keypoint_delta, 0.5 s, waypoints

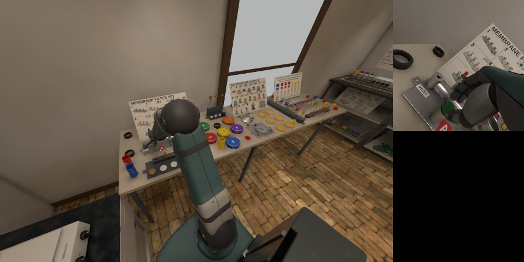R -278 621 607, -10 98 16, -54 -19 82, 22, tips 15 29 125, 24 64 126, 6 68 126. Base. Head -38 41. Camera 709, 0 65 76, 100 0 0

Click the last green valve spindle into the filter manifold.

R498500500493498512508503490t500509500i500489500m500498500 B500500500
